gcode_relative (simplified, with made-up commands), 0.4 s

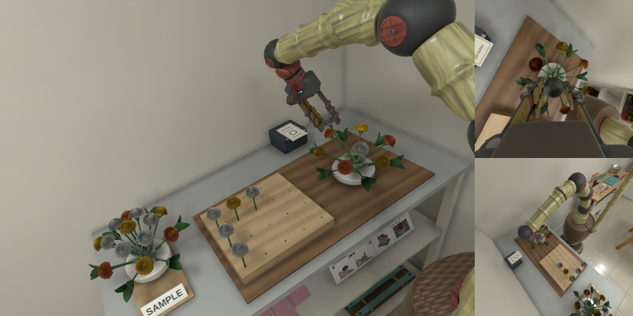R 633 85 223, -15 -45 -88, -61 -66 44, 44. Base. Camera -161 455 761, 81 -5 -59, -21 -96 -20

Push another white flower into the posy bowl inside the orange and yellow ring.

G91 G1 X-1.5 Y-3.6 Z-9.2 A0.0 B0.0 C0.0 S33.6
